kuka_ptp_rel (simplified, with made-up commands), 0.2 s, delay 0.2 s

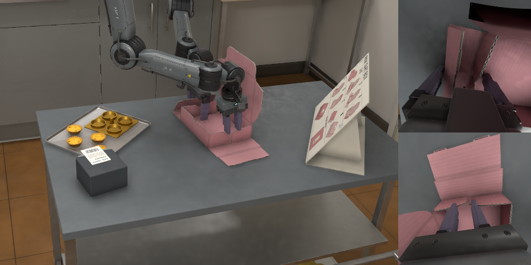R joints 3 0 -10 87 -46 -82 -91, 429 -110 61, 8 10 -99, -55 -83 -13, 32. L joints -11 5 -53 94 39 -81 72, 233 4 15, 0 0 -100, 84 -54 0, 93. Torso joints 594. Base. Camera 1051 -1632 1006, -38 77 -51, 88 47 6

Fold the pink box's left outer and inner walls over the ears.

R: PTP_REL {A1 0.08, A2 -0.03, A3 0.20, A4 0.01, A5 -0.11, A6 -0.10, A7 -0.09}
R: GRIP(33.9)
L: PTP_REL {A1 0.48, A2 -0.42, A3 0.02, A4 -0.45, A5 -0.05, A6 -0.26, A7 -0.01}
L: GRIP(72.6)
